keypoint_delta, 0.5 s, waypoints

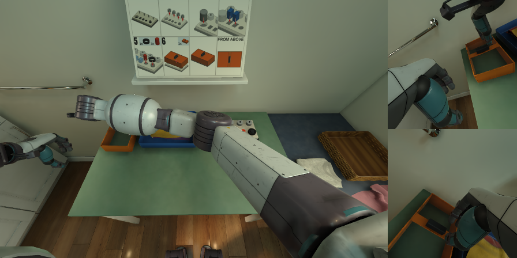R -391 567 494, 2 100 4, 1 -5 100, 24, tips 21 36 153, 29 80 154, 5 81 154. L -549 533 269, 0 100 -1, 26 -1 -97, 56, tips 22 -19 154, 30 -96 155, 6 -96 155. Base. Head 0 52. Camera 693, 0 79 61, 100 0 0

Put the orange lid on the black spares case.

R473509513498500495499500504t500500500i500500500m500500500 L500500500501500500501499500t500500500i500500500m500501500 B500500500
